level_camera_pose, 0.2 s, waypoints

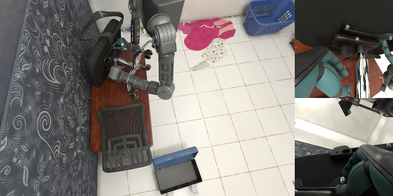R -251 1156 865, -89 -20 -41, 15 -98 15, 13, tips 15 26 124, 15 66 126, 7 42 71, -10 41 64. L -190 1173 676, 53 62 58, 82 -55 -17, 22, tips 15 -29 124, 21 -66 126, 4 -66 125, -12 -66 122. Base. Camera 1839, 1 94 34, 100 -1 0
R437789466411480459515402515013t500500500i500500500m500500500r500500500 L452793419553562558582445483022t500500500i500500500m500500500r500500500 B500500500

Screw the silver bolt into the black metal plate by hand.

R438789466409498459506401491010t500502500i500499500m500500502r500500502 Lm500500499r500501500
